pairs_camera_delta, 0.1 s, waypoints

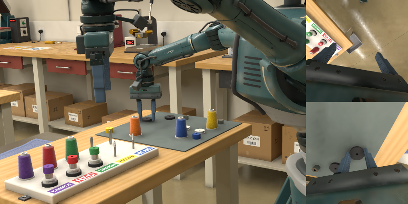R -22 55 1856, 5 98 21, -99 2 14, 36. L -102 -24 1033, 5 97 22, 0 22 -98, 110. Base. Camera 479, -5 -97 -22

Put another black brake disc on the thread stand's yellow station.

R: position x=-5 y=-50 z=-22 rotation rx=+0.0 ry=+0.1 rz=+0.1 grip=-10 | L: position x=+0 y=+0 z=+0 | base forward=+0 left=+0 turn_left=+0.0
